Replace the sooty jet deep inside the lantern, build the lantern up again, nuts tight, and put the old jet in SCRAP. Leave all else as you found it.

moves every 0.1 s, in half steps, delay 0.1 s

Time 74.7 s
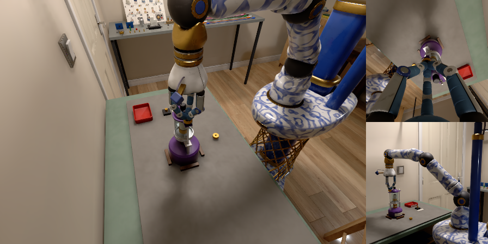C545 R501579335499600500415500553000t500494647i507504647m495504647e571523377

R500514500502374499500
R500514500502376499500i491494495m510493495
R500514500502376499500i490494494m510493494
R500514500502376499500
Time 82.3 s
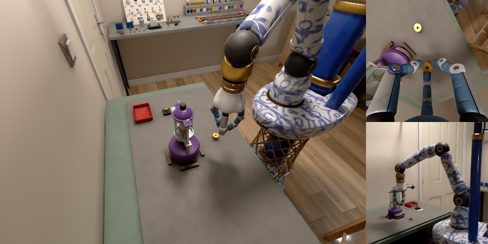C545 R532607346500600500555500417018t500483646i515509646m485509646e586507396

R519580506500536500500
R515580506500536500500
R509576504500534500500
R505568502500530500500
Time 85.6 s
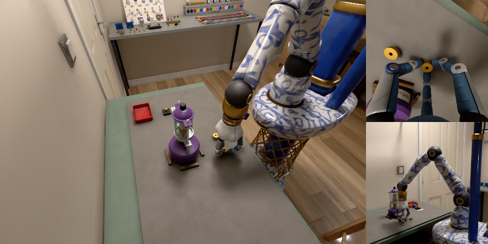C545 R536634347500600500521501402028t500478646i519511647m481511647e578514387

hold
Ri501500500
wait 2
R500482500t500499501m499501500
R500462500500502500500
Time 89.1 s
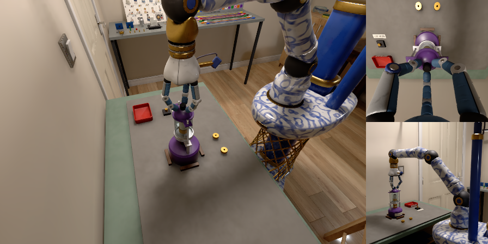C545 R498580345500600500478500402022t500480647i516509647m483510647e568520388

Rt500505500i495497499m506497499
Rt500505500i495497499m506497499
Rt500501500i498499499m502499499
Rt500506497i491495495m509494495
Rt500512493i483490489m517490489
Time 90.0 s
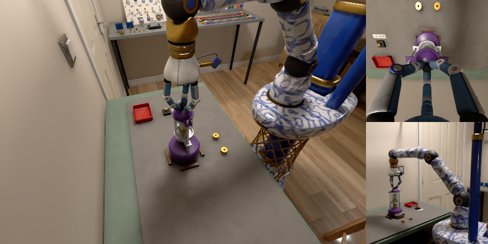C545 R498580345500600500478500402012t500486646i512507646m488507646e568520388

hold
R501486502
R501474502
R500468500
R500468500
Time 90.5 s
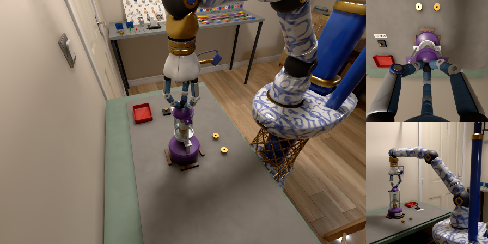C545 R498576346500600500478500402012t500486646i512507646m488507646e568520388

R500468500
R502470499
R511478496
R526488493
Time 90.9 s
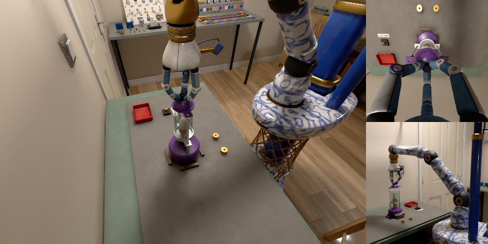C545 R498570345500600500478500402012t500486646i512507646m488507646e567520387

R549502485
R567514477
R580526472
R587536471
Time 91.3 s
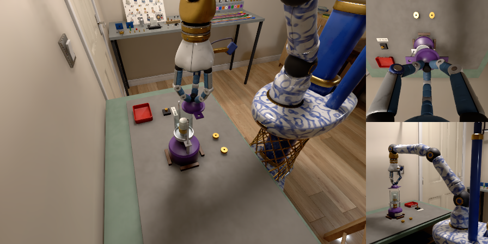C545 R509571342500600500478500402012t500486646i512507646m488507646e578513389

R587546471
R582552471
R579558473
R575566475
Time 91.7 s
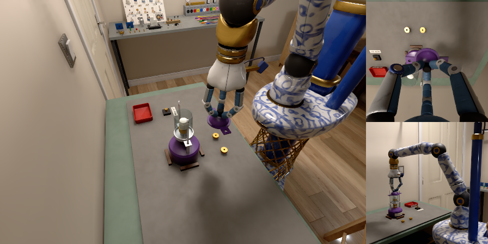C545 R528582336500600501478501402012t500486646i512507646m488507646e588508391

R567572477
R559578479
R551584481
R544588485
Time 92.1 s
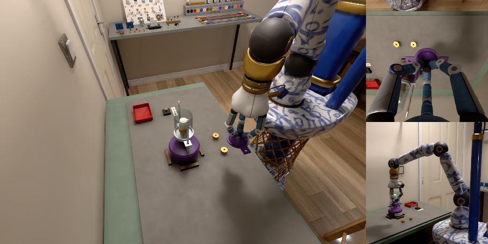C545 R542598331500600501478501402012t500486646i512507646m488507646e591507389

R534592488
R526592490497500499500
R517582493
R510568497
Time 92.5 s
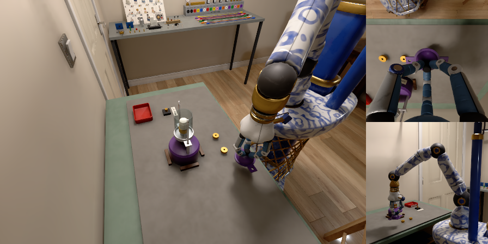C545 R549618329500600500478500402012t500486646i512507646m488507646e588511384

R504548500
R500530500
R499514503
hold
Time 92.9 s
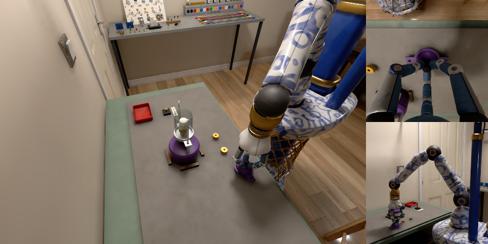C545 R550628329500600500478500402012t500486646i512507646m488507646e585513381

R500498500
hold
hold
hold
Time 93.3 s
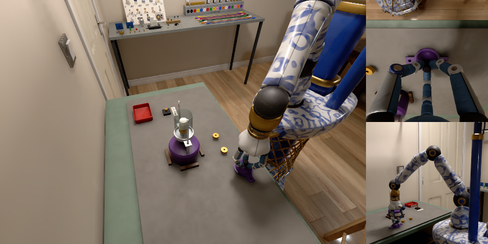C545 R550628329500600500478500402012t500486646i512507646m488507646e585513381

R500500500
R500504500
R500506500
R500506500
R500506500
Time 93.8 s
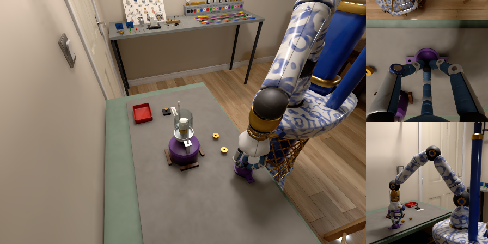C545 R549629328500600500478500402012t500486646i512507646m488507646e585513380

hold
R501502502
hold
R500500500
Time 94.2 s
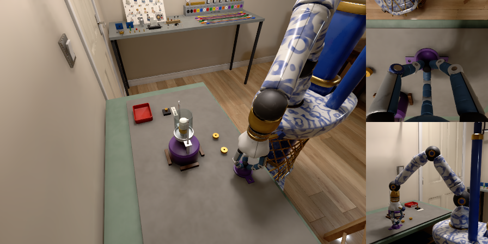C545 R550630329500600500478500402012t500486646i512507646m488507646e585513380

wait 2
Rt500508496i489494494m511493494
Rt500499500i499500500m501500500
Ri501500500m499500500
Rt500499500i501501500m499501500
Rt500499500i501501500m499501500
Rt500498500i502501500m498501500
Rt500496499i503502499m497502499
Rt500498500
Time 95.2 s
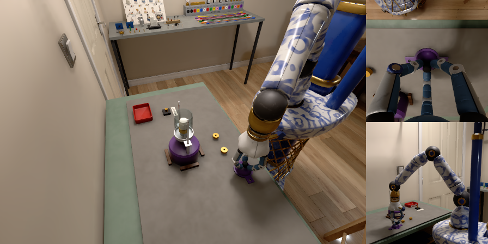C545 R550630329500600500478500402020t500482646i515509646m485509647e585514380

Rt500499500i502501500m497501500
Rt500499501i502501501
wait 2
R500484500t500494500i505503500m495503500
R498466501t500488500i510506500m490506500
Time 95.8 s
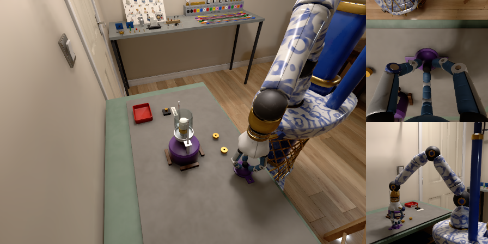C545 R550630329500600500478500402025t500479647i518510646m482510646e585513380

R499444503t500484500i514508500m486508500
R498428505t500483500i516509500m484509500
R493414513t500486500i514508500m486508500
R486404521t500491500
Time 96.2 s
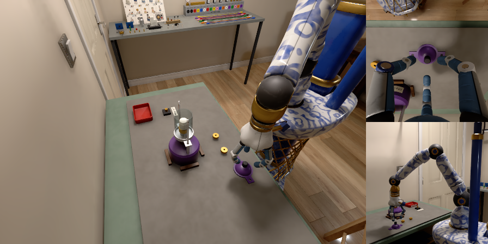C545 R549617329500600500478500402061t500460647i533519647m467519647e590508387

R476404531
R467410539
R455420543
R444428544
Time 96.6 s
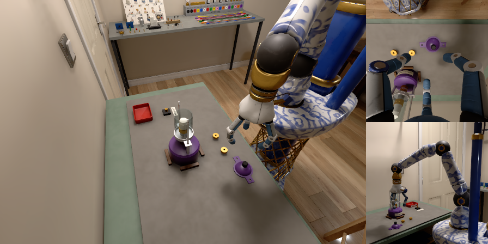C545 R543597336500600499478499402075t500454647i540523646m460523646e594505395

R430438543
R419448540
R411462533503500501500
R404472525
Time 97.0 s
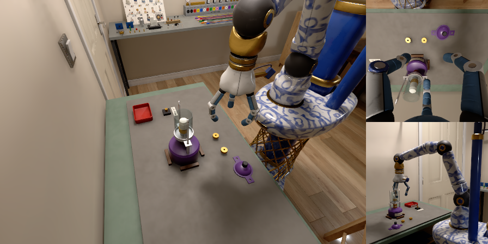C545 R528584345500600499478499402075t500454647i540523646m460523646e588506395

R401482515
R403492506
R412502498
R427508492
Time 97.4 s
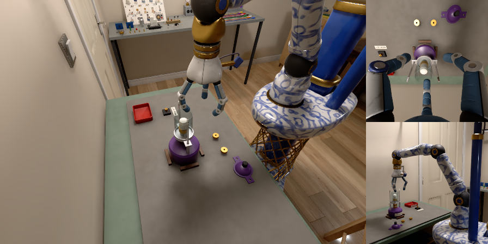C545 R507581347501600500478500402075t500454647i540523646m460523646e574515390

R452516492
R474522494
R489532497
R496540500
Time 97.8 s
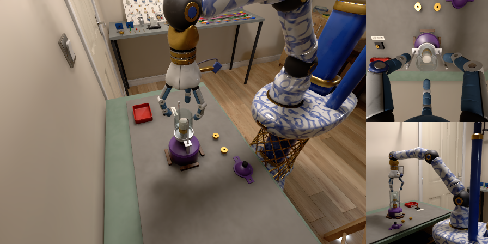C545 R498584345500600500478500402075t500454647i540523646m460523646e568520388

R500536500
R500526500
hold
R500504500
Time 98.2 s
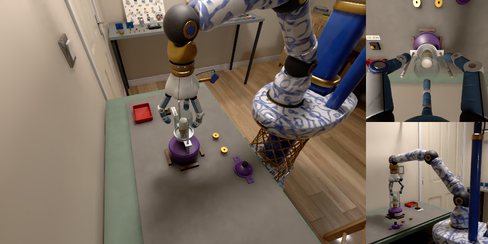C545 R498591345500600500478500402075t500454647i540523646m460523646e567520388

hold
hold
R503498501t500503500i498499500m502499500
Rt500505500i496498500m504498500
Rt500505500m504498500
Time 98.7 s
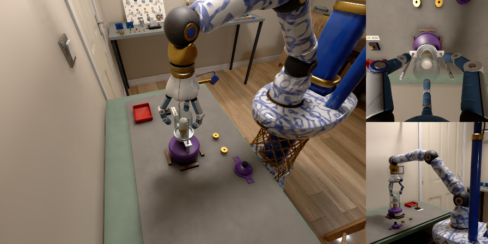C545 R498591345500600500478500402072t500457647i538522647m461522646e568520388

Rt500505500i496498500m504498500
Rt500505500i496497500m504498500
R501500502t500505500i496497500m504498500
Rt500505500i496497500m504498500
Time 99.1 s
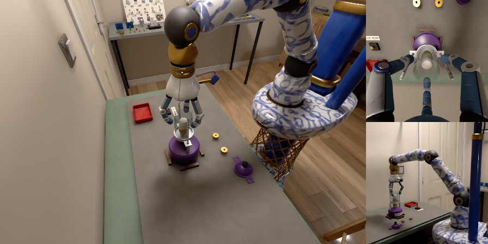C545 R498591346500600500478500402061t500463647i534519647m466520647e568520388

Rt500505500i496498500m504498500
Rt500505500i495498500m504498500
Rt500501500i496498500m500499500
Rt500504499i496498499m504497499
Rt500510497i489493496m512493496
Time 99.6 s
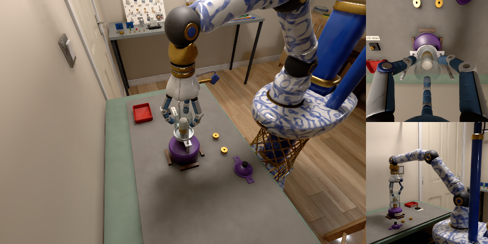C545 R498591346500600500478500402055t500466647i530518647m468519647e568520388

Rt500516495i482490493m520489493
Rt500517494i481489492m521488492
Rt500516494
hold
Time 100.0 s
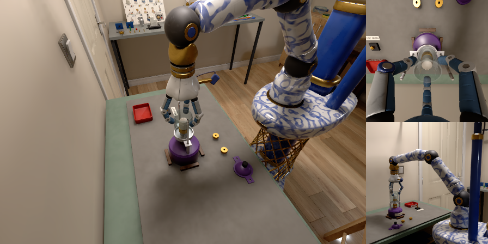C545 R498592346500600500478500402051t500468646i529517646m470518646e568520388

R500496500t500515495
R500484500
R500468500
R500454500
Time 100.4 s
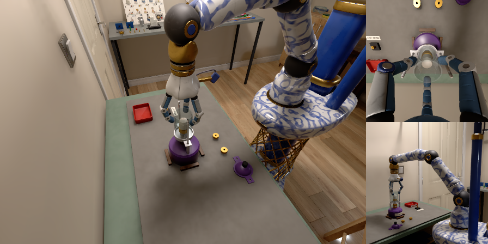C545 R498588346500600500478500402051t500468646i529517646m470518646e568520388

R501444502
R501442502
R500444500
R503454501
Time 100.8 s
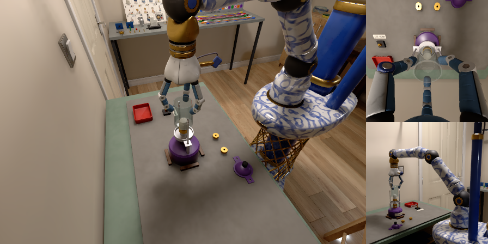C545 R498577346500600500478500402051t500468646i529517646m470518646e568520388

R510466501
R529478502
R548486501
R564498492
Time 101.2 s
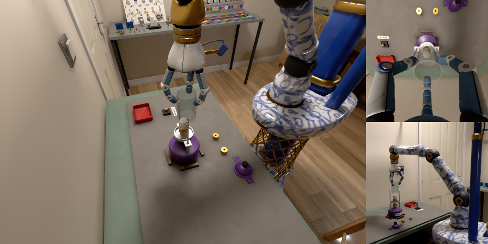C545 R504571346500600500478500402051t500468646i529517646m470518646e573516390

R566512480
R558528459
R546540443
R532550430
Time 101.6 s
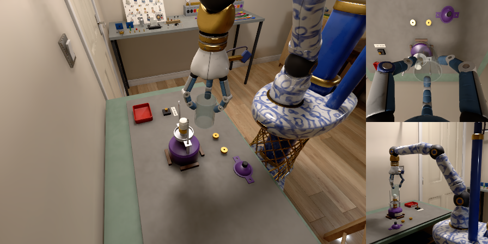C545 R516577338500600500478500402051t500468646i529517646m470518646e580512389

R517558422
R504564420
R495568421
R488570424
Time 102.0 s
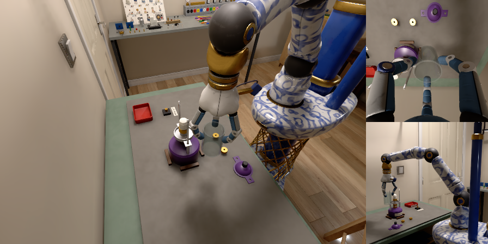C545 R518590322500600501478501402051t500468646i529517646m470518646e575519379

R483574427
R481578435
R482580446
R486574462
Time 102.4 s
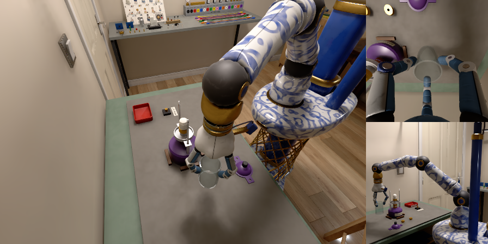C545 R515607308500600501478501402051t500468646i529517646m470518646e569532368

R489564476
R494544489
R498528496
R500512500
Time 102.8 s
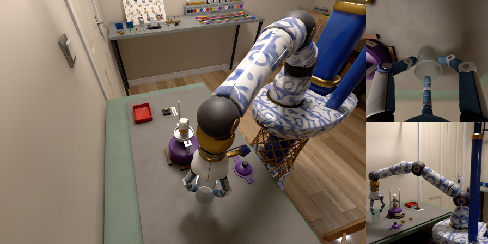C545 R514618304500600501478501402051t500468646i529517646m470518646e566538364

hold
hold
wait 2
R500502500
R500504500e504500495
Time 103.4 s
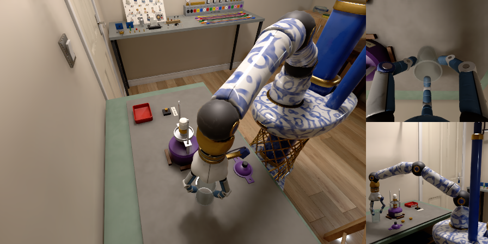C545 R514618304500600500478500402051t500468646i529517646m470518646e566538365

R500506500e504500495
R500506500i480490492e502502499
Re500502500
R498504501
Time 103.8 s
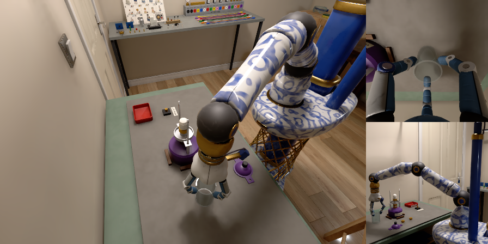C545 R514620304500600500478500402051t500468646i529517646m469518646e567538364

hold
hold
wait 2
R501500502
R501502502
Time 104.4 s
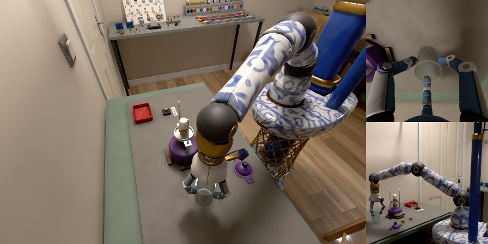C545 R514620305500600500478500402051t500468646i529517646m469518646e567538364

R500502500
R500504500
R500500500
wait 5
Rt500508498i489494497m512494497
Rt500501500i499499500m501499500
Rt500499500i501500500m499500500
Rt500499500i501501500m499500500
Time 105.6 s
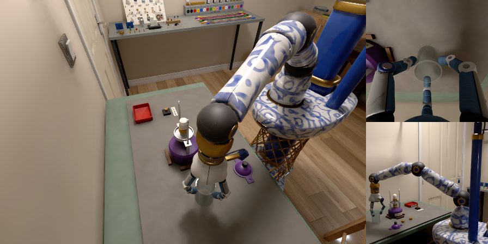C545 R514620305500600500478500402055t500466647i531518646m468519647e567538364

Rt500498500i501501500m499501500
Rt500498500i502501500m498501500
Rt500493500i505503500m495503500
Ri504502500m496502500
Rm498501500
Rm500499500
